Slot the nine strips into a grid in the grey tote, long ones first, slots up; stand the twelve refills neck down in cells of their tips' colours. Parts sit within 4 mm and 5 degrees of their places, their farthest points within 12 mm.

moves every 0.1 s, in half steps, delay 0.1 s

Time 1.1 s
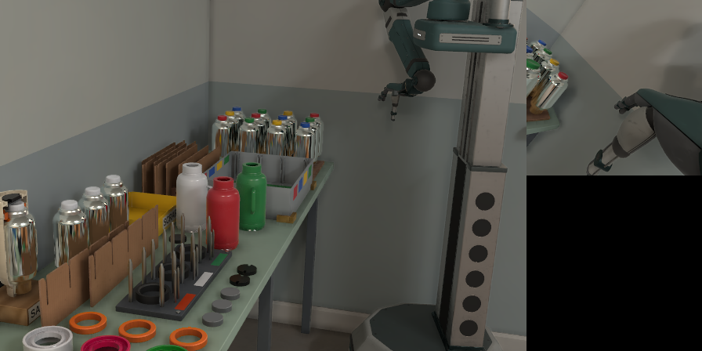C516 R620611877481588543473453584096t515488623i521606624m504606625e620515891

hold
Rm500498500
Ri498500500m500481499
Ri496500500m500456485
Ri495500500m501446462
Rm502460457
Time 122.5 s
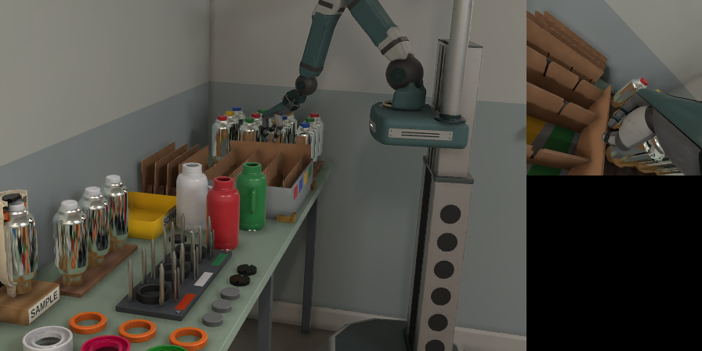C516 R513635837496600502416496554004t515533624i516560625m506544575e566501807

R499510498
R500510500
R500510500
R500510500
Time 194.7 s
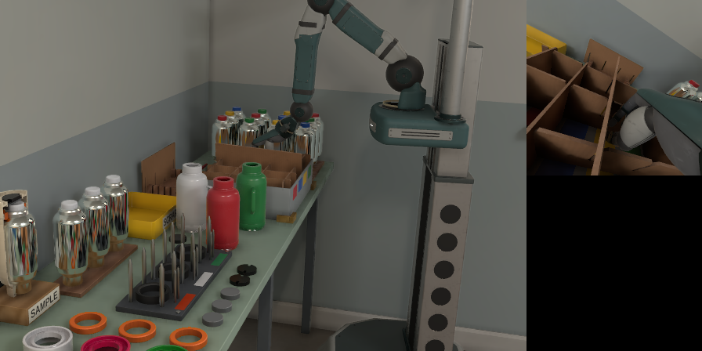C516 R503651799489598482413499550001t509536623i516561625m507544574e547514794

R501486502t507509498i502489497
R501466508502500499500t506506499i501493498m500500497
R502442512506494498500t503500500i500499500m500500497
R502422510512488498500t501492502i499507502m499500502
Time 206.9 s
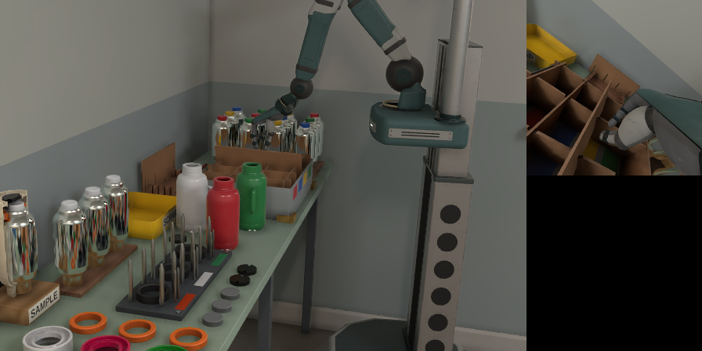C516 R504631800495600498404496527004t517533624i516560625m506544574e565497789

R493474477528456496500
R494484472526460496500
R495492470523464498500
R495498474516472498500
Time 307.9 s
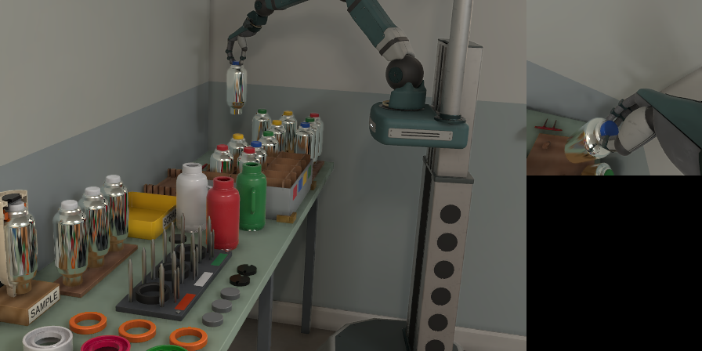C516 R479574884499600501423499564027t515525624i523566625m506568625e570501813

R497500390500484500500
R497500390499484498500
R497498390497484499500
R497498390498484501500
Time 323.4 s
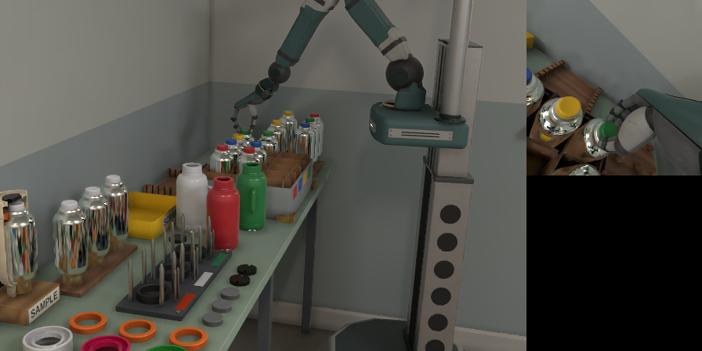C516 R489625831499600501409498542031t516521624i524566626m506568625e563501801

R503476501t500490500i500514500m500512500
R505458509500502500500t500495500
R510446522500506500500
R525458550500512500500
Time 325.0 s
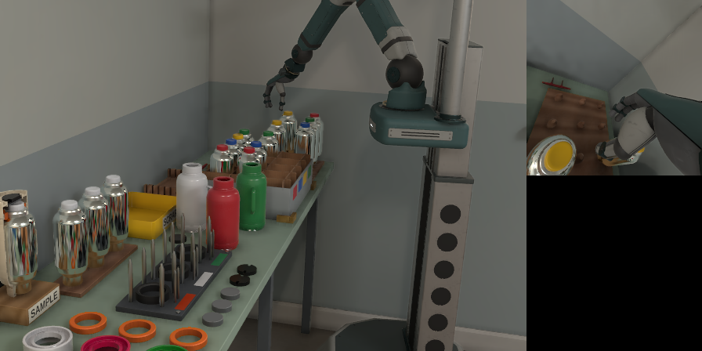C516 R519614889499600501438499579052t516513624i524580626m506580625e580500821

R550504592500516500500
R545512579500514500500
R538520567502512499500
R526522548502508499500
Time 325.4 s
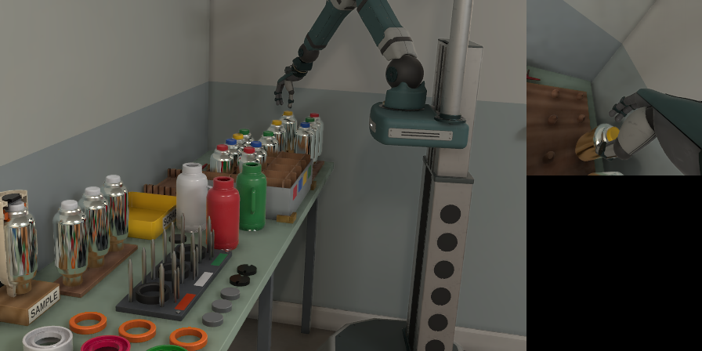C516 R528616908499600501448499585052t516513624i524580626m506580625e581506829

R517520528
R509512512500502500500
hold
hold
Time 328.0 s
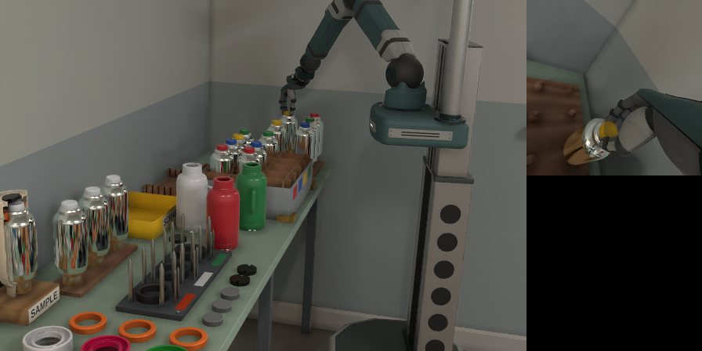C516 R530624914499600501451498587027t514523625i525564626m506566625e580512834

R500472500
R501452497i498489497
R501434497t503518496m500493498
R500414500t503520495i497488496m499492497
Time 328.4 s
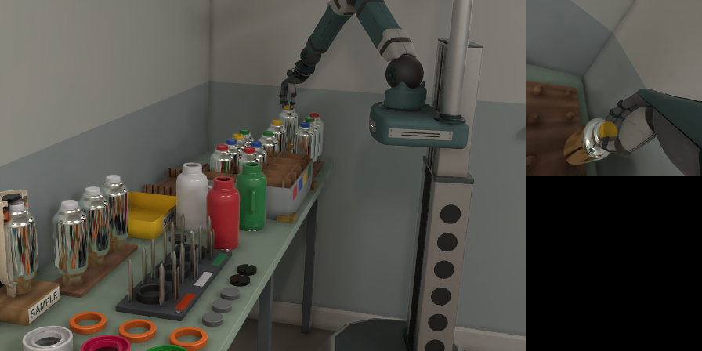C516 R530614914499600502451498587027t514523625i525564626m507566625e582507830

R499400498
R498392490500498500500
R495394481
R491400465500496500500
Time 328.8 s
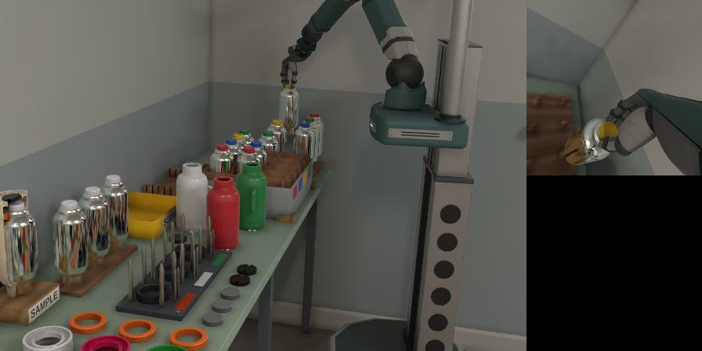C516 R530591912499600502450498586027t514523625i524564626m506566625e587497821

R487408449500492500500
R485422431499490498500
R479436416497488499500
R475456405498486501500
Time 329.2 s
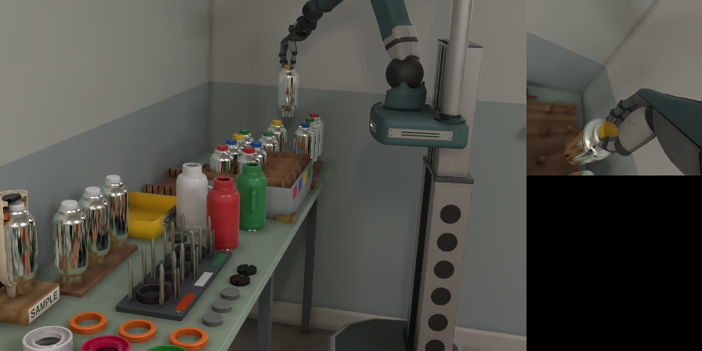C516 R526574898499600502444498583027t514523625i524564626m506566625e592489807

R475474398500484500500
R473488395500482500500
R472496391498482501500
R472500391497482499500
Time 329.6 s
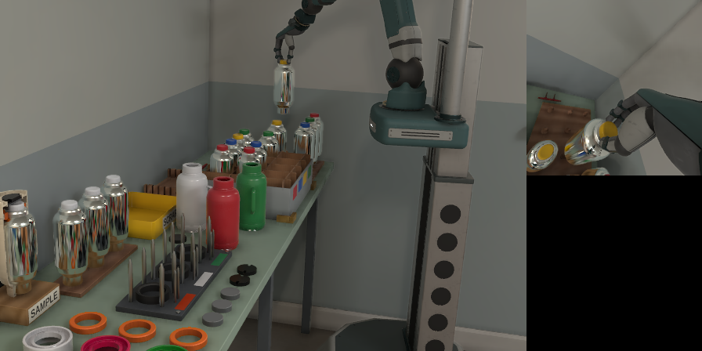C516 R522570875499600502434497575027t514523625i524564626m506566625e598484794

R472502391497480499500
R469502390498478501500
R469502390498478501500
R471502389498476501500
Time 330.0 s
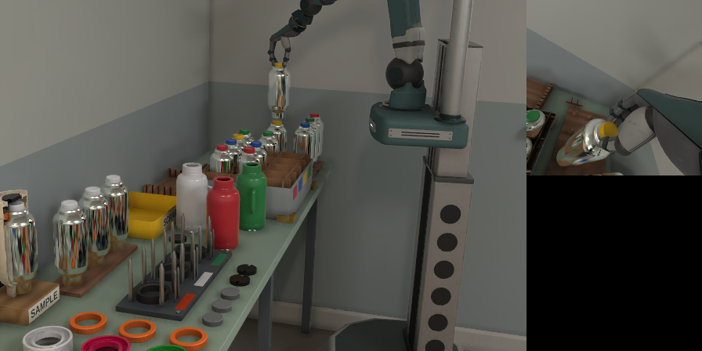C516 R516570852499600502423498563027t514523625i524564626m506566625e604482785

R471502389500476500500
R469502390498474501500
R469504388497474499500
R469512390497474499500
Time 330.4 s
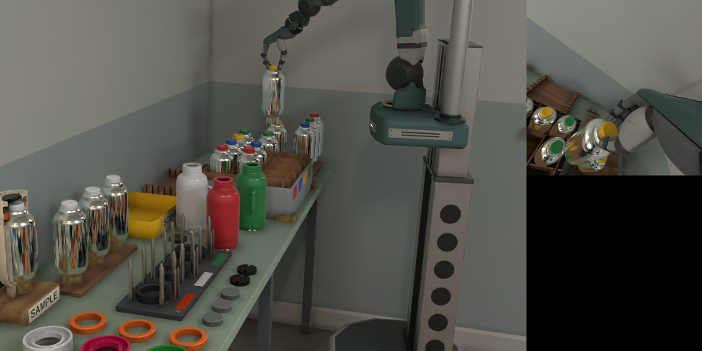C516 R511571829499600501412498547027t514523625i524564626m506566625e609481780

R471524395498474501500
R476544407498478501500
R479562420498480501500
R483572444500486500500
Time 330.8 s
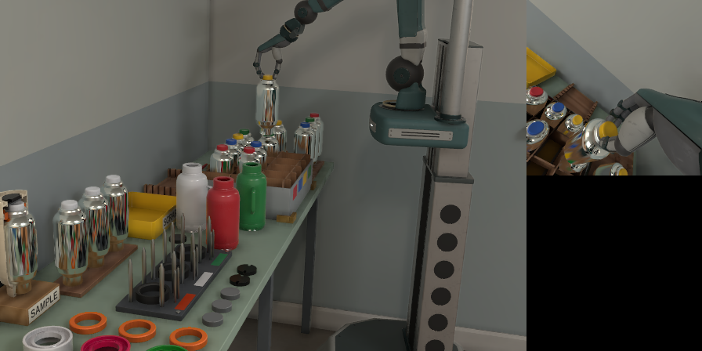C516 R506580810499600501405498532027t514523625i524564626m506566625e607482780

R489576466498492501500
R495560481498496501500
R498540490
R500520496
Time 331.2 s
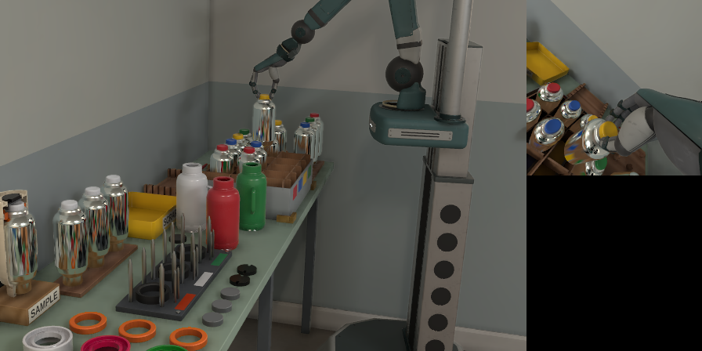C516 R505592805499600501404498528027t514523625i524564626m506566625e599483782

hold
hold
hold
hold
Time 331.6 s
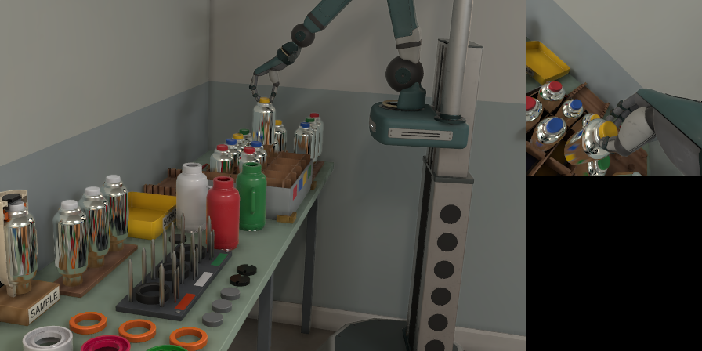C516 R505593805499600500404498528027t514523625i524564626m506566625e598483782

hold
hold
R500500500
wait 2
R498510501
R497524499
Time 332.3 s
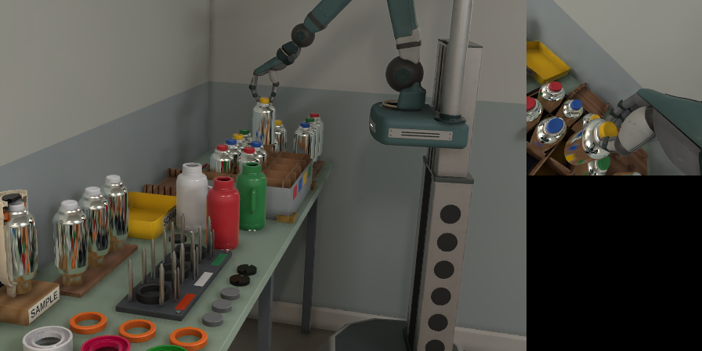C516 R505594805498600500404498528027t514523625i524564626m506566625e597483782

R497538497
R497546497500498500500
R497548499
R497546499
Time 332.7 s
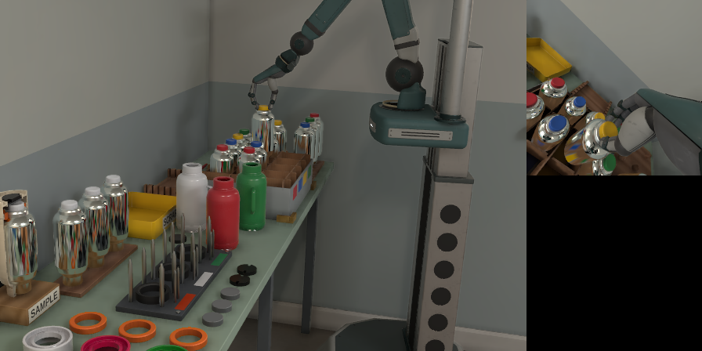C516 R504602805499600500404499527027t514523625i524564626m506566625e589485784

R500544500
R500544500
R501550502
R501558502
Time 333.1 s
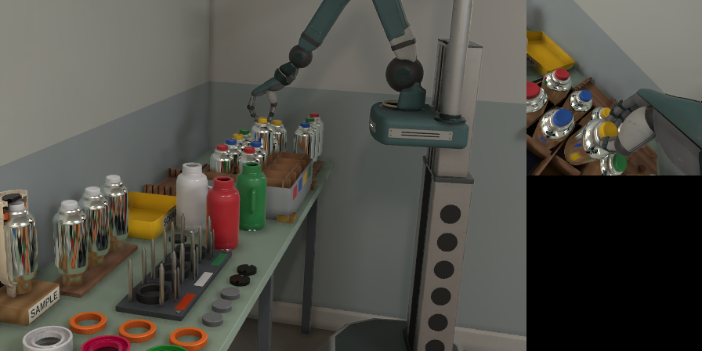C516 R504612805499600500404499527027t514523625i524564626m506566625e580488787

R501556502
R501548502
R500534500
R500522500
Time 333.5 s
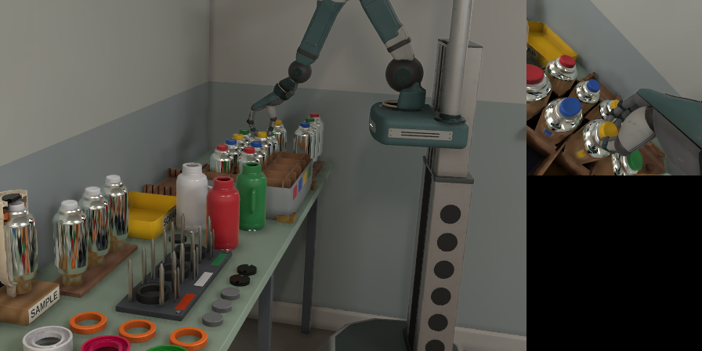C516 R504624805499600501404499527027t514523625i524564626m506566625e571493790

R500512500
R503504501500500500500
hold
R500504500
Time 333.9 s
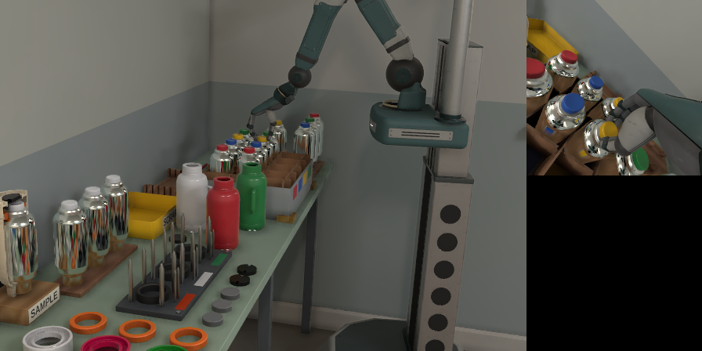C516 R504626805498600501404498527026t514523624i524563626m506566625e569494790

Rt502516496i499491497m500495498
R500502500t501505499i500497499m500498499
R502500499t500499500i500501500m500501500
R500498500t500497500i499503500m500503500
R500496500t500495500i499505500m500505500
R500488500t501487500i500518499m500515500
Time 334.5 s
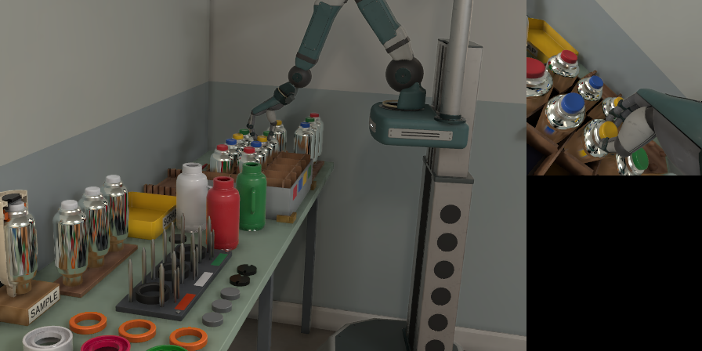C516 R504626805499600501404498527032t514520624i524566626m506568625e570494790

R502480499t501492500i500515500m501512501
R502464499t501497500i500509500
R500452500i500501500m501501500
R500456500
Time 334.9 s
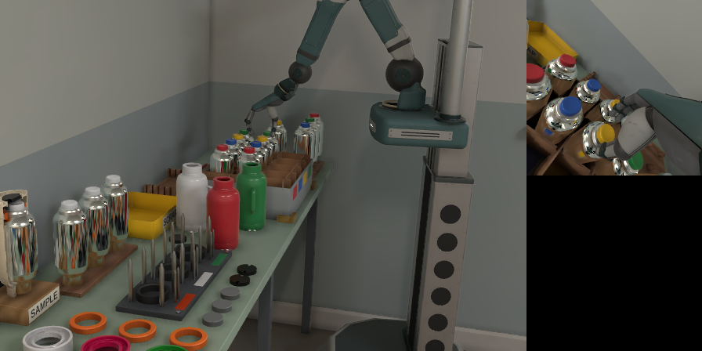C516 R504620805498600501404498527054t515512625i524581626m506581626e576490788

R500468500
R498484501
R498494501
hold
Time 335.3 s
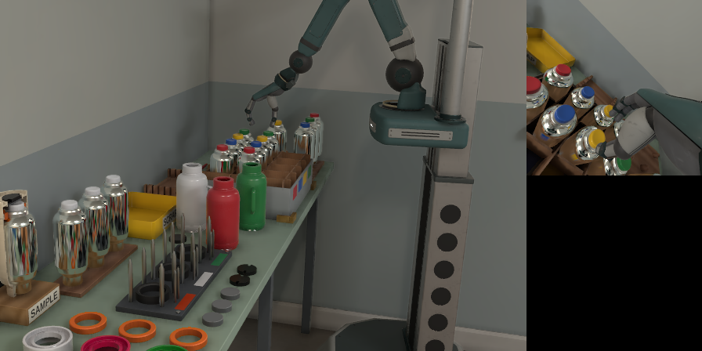C516 R504614805499600501404498527053t515513625i524581626m507580625e580488787

R500500500
hold
hold
B496500500
B485500500
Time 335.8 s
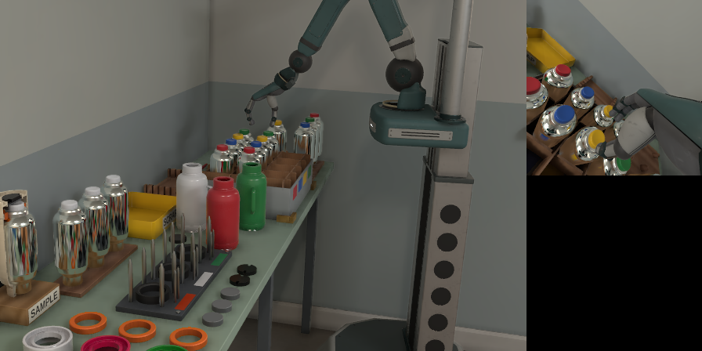C516 R504614805499600501404499527053t515513625i524581626m507580625e581488787

B473500500
B470500499
B479500498
hold
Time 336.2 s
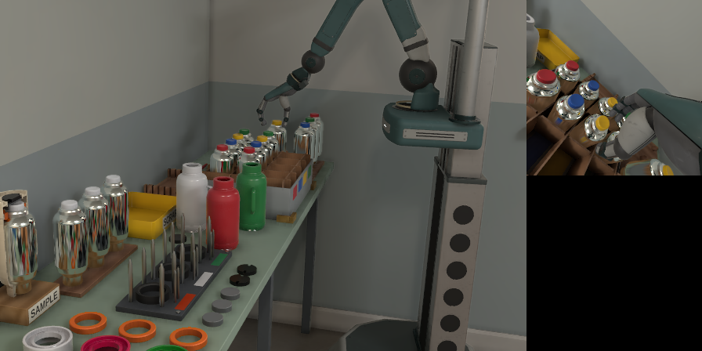C516 R516613803498600501404498527053t515513625i524581626m507580625e592488786

hold
hold
hold
hold
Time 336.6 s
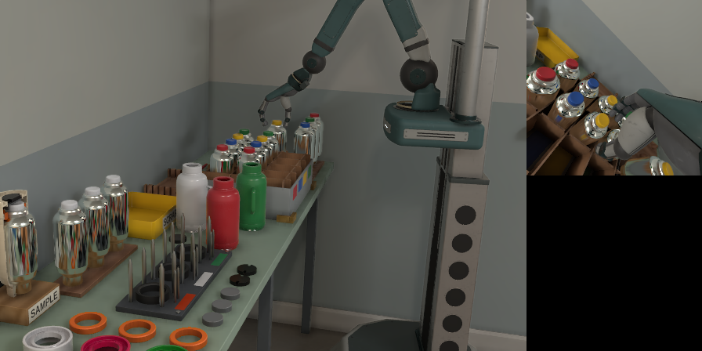C516 R515614804499600501404498527053t515513625i524581626m507580625e592488786

hold
hold
hold
R502486506500502500500
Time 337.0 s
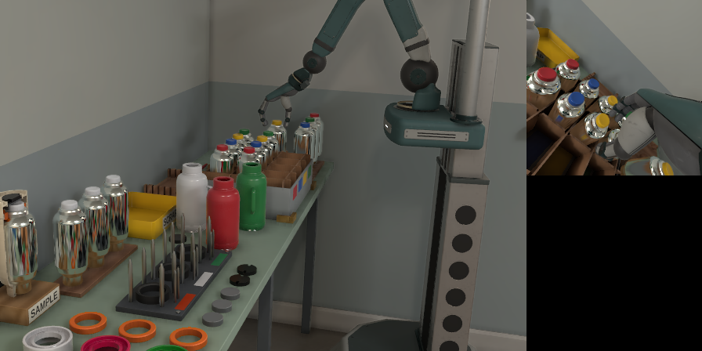C516 R515614804499600501404498527053t515513625i524581626m507580625e592488786

R505476513500504500500
R515476535500510500500
R524482559500516500500
R531490582500522500500
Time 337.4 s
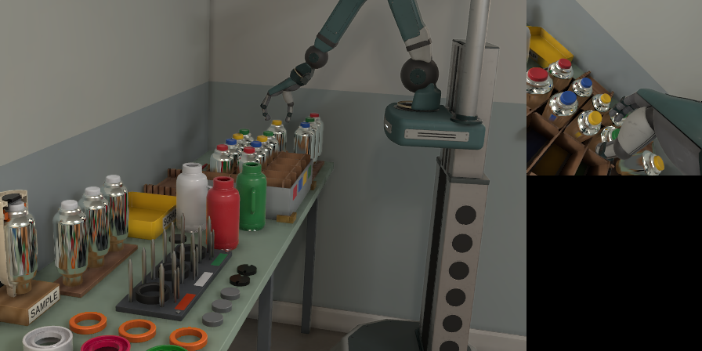C516 R518609811498600501406498534053t515513625i524581626m507580625e597486786

R538498595500526500500
R541500602500528500500
R544500605502528499500
R545500607502526499500
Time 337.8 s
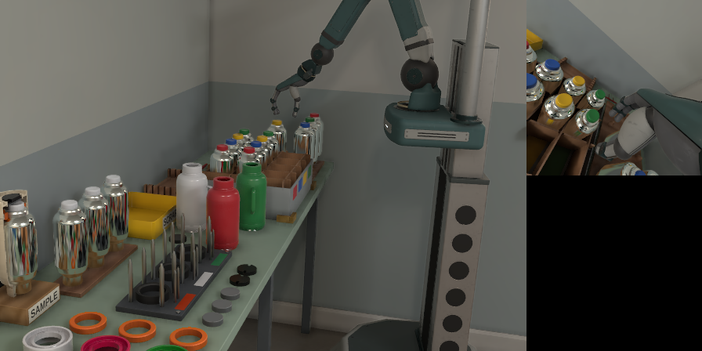C516 R526609832498600500415498553053t515513625i524581626m507580625e599486792

R545500607502526499500
R545502607500526500500
R545500607500526500500
R545500607502524499500
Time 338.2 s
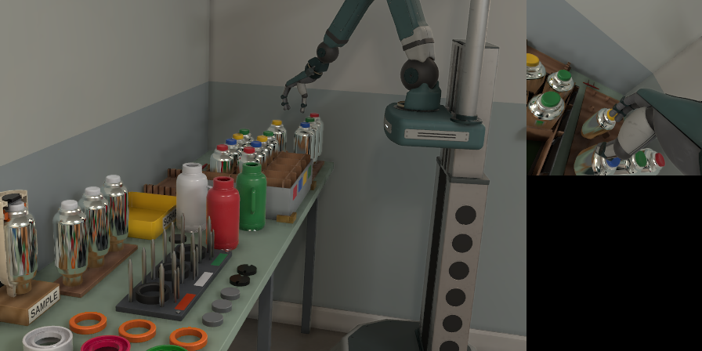C516 R535609854499600501427499568053t515513625i524581626m507580625e600488799

R545500607502524499500
R545502607500522500500
R546502605500522500500
R546500605502520499500
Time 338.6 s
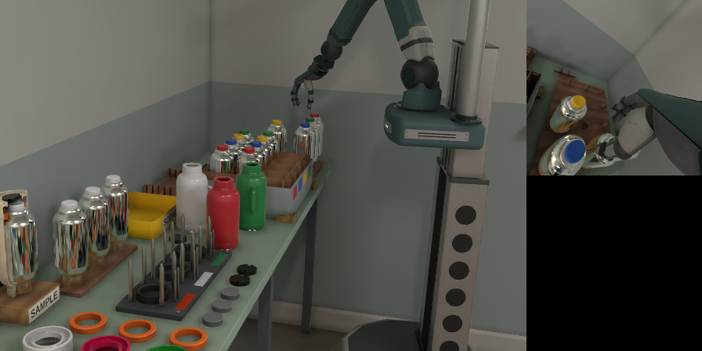C516 R543609876499600501440499580053t515513625i524581626m507580625e600491808

R546500605502520499500
R545506603502518499500
R542514595502516499500
R534530579500514500500
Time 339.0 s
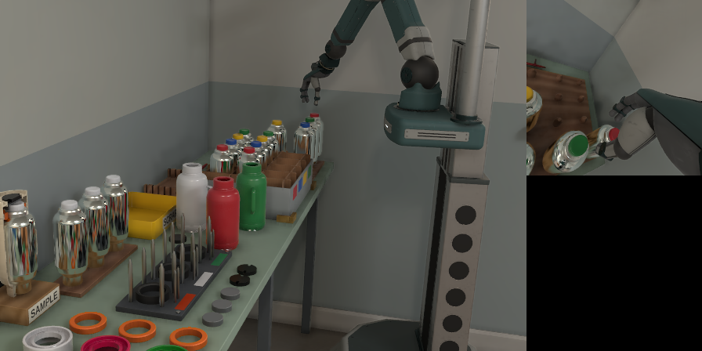C516 R552610898499600501452499587053t515513625i524581626m507580625e600496819

R527544560500510500500
R517542540502506499500
R510532522
R507518508
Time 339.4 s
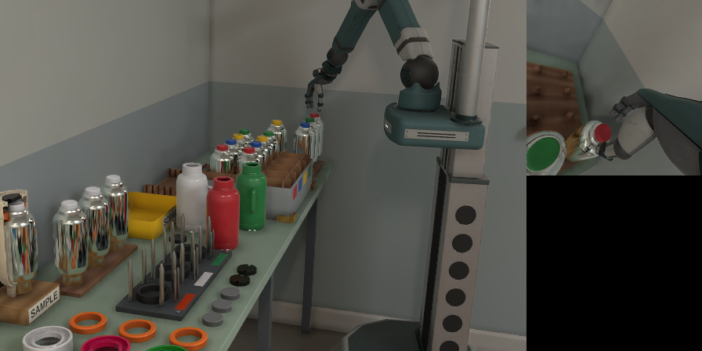C516 R556619907500600501456499590053t515513625i524581626m507580625e599503827

hold
hold
hold
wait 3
R498510501t500505500i500495500m500495500
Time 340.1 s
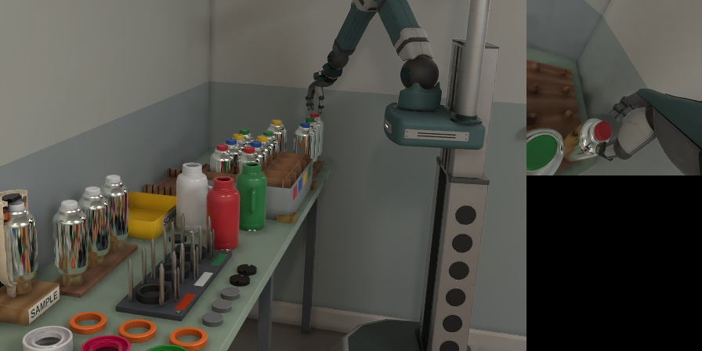C516 R556619907500600501456499590053t515513625i524581626m507580625e599503828

R496518501
R494522502t500505500i500495500m500495500
R496520501t500505500i500494500m500495500
R498512501i500494500m500495500
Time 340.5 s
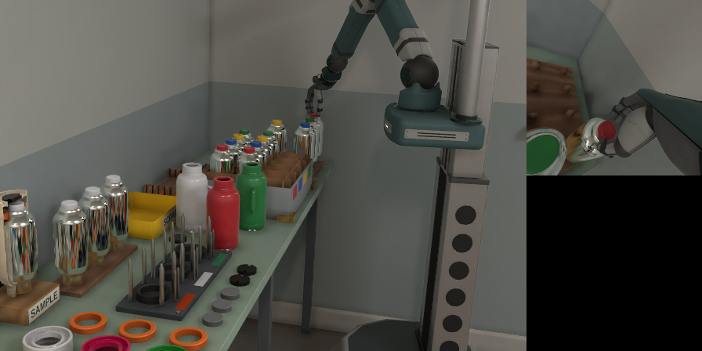C516 R556624908500600501456499590040t515519625i524574626m507574625e598505830

Rt500504500i500494500m500495500
Rt500505500i500494500m500495500
R499500498t500505500i500494500m500495500
Rt500502500i500494500m500498500
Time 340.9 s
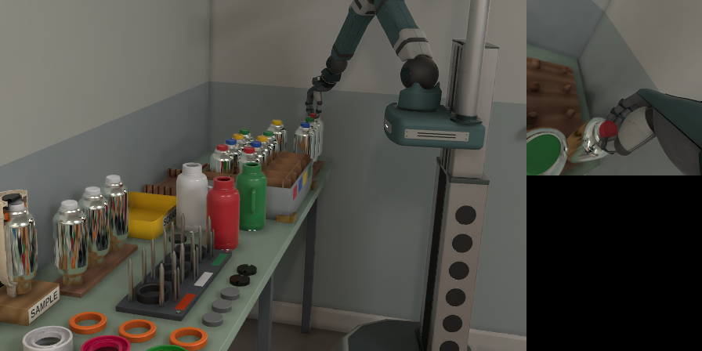C516 R555624908499600501456499590030t516523625i524567626m507568626e597506830

Rt500504499i500497499m500498499
Rt500512497i499495498m499495498
Rt501519495i499493497m499492497
Rt502520495i498492498
Ri498490498m500491497
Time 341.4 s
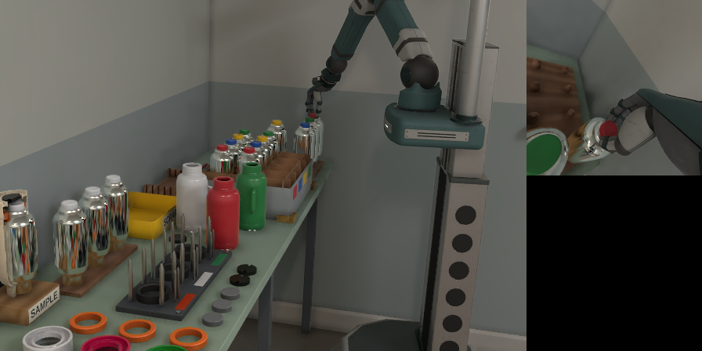C516 R555624908499600501456499590027t515525624i524566625m506567625e597506830

hold
Ri499490497
R500498500
R500488500
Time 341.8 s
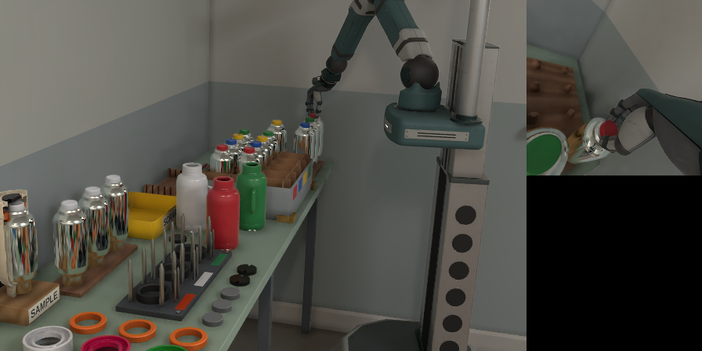C516 R555624908499600501456499590027t515525624i524565626m506567625e597506830

R500472500
R500452500
R500436500
R500416500
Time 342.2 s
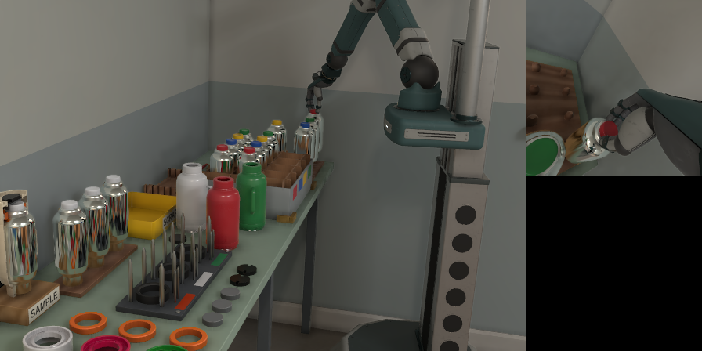C516 R555616908499600501456499590027t515525624i524565625m506567625e600501826

R502402499
R501394497
R499392496500500500500
R494394485500498500500
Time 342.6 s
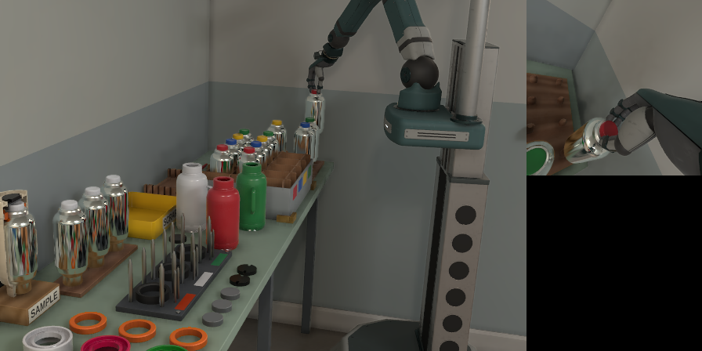C516 R555595907499600501456498590027t515525624i524565625m506567625e605493815

R490402467500496500500
R485416444500492500500
R478434425500490500500
R475456411500486500500
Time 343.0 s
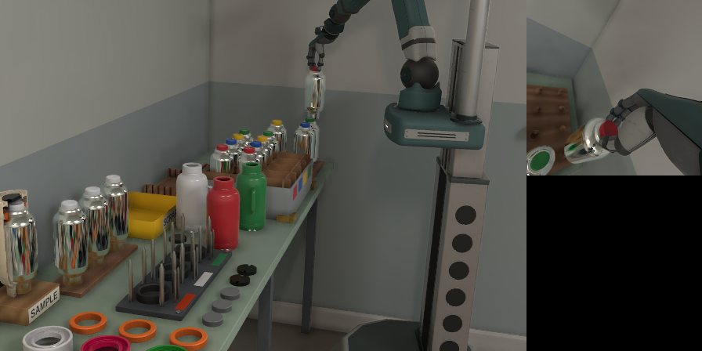C516 R553575898499600502452498588027t515525624i524565625m506567625e610486801

R471478400497484499500
R470492396497482499500
R467498395498482501500
R466500393498480501500
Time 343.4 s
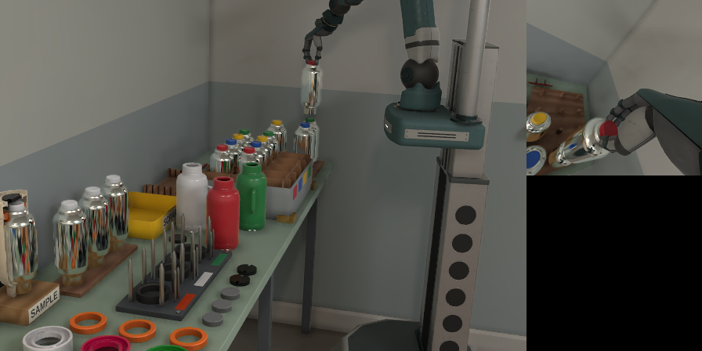C516 R548570877499600502442498581027t515525624i524565625m506567625e616482787

R466502393500478500500
R466502393500478500500
R466502393498476501500
R466502391498476501500
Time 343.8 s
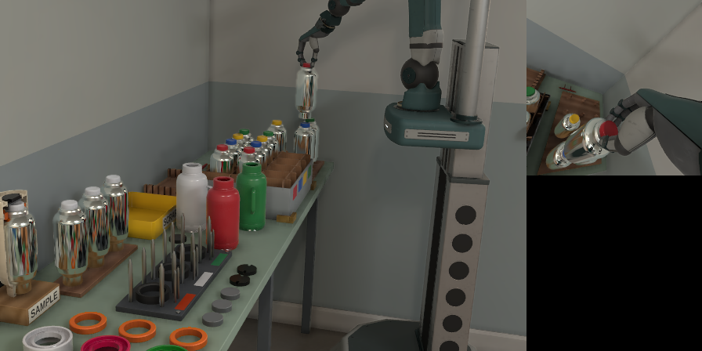C516 R541570854499600502429498571027t515525624i524565625m506567625e623481778

R466500391498474501500
R466500391497472499500
R466502391497472499500
R465502389498472501500
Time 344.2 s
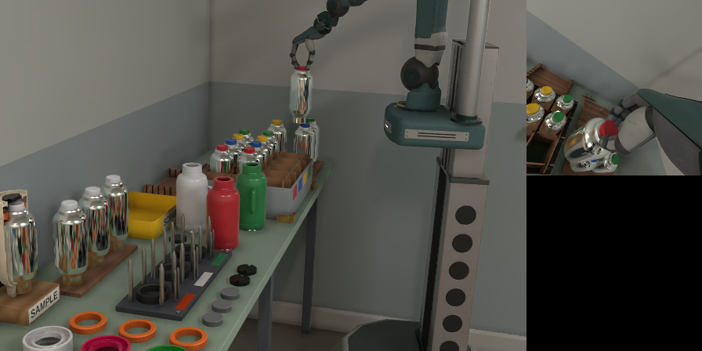C516 R535570832499600501417498555027t515525624i524565625m506567625e629482773

R467500389498470501500
R467500389498470501500
R467502389498468501500
R466502387498468501500
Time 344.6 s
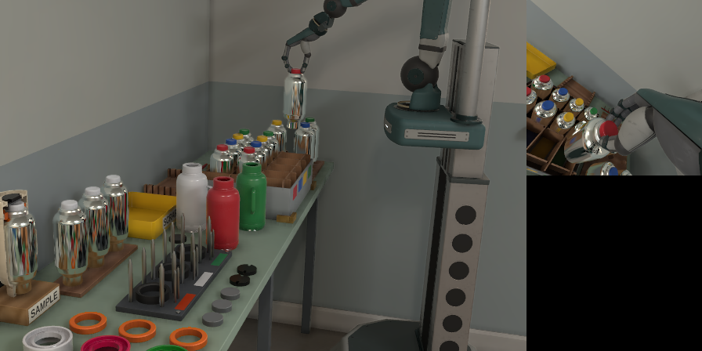C516 R529570809499600501406498535027t515525624i524565625m506567625e633482773

R466502387498468501500
R469504388498470501500
R469510388498470501500
R470518392498472501500
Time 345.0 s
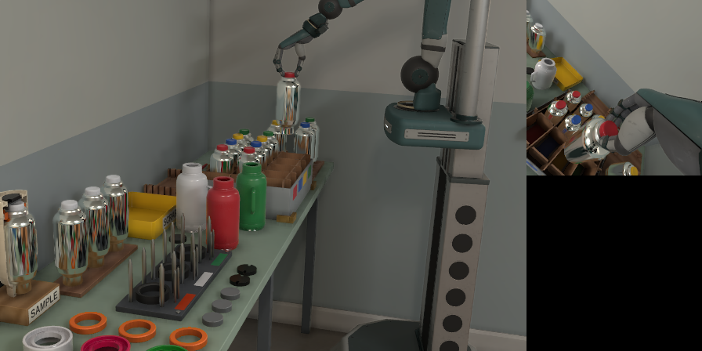C516 R523571787498600501401498513027t515525624i524565625m506567625e631482776

R470528396498472501500
R473542405498476501500
R477556417498480501500
R485568437498486501500
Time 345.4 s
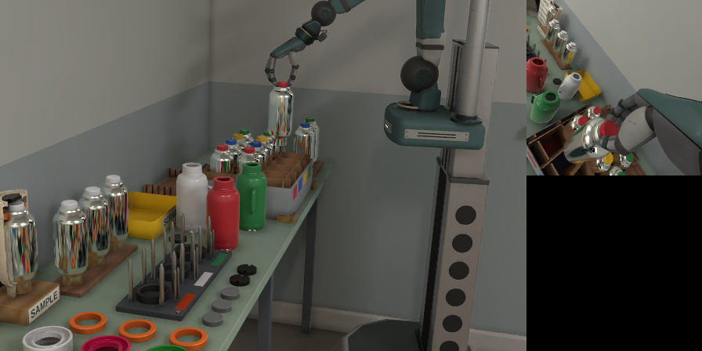C516 R517578767498600500400499494027t515525624i524565625m506567625e621481777

R490572457498490501500
R495558476
R498540490
R500520496
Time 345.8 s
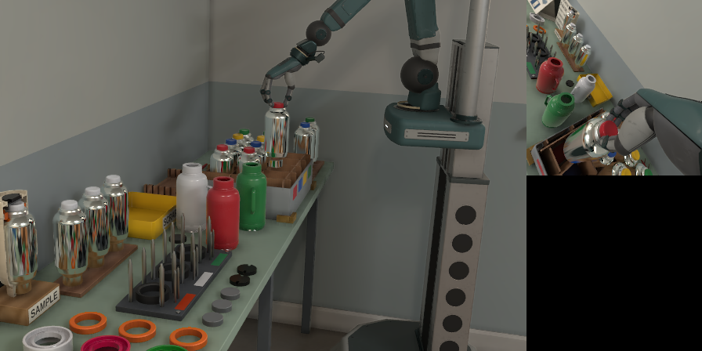C516 R515591760499600500401499488027t515525624i524565625m506567625e610482775

hold
hold
hold
hold
